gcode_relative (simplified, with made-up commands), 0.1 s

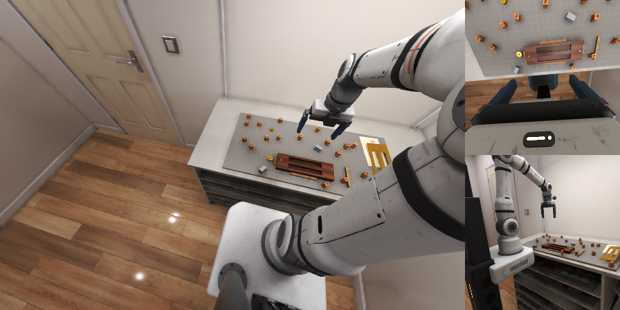R 428 -31 1142, 0 0 -100, 0 -100 0, 110. Base. Camera -9 168 1574, 52 14 -84, 26 -97 0

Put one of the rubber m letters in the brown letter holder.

G91 G1 X3.1 Y-1.2 Z0.1 A0.0 B0.0 C0.5 S70.0
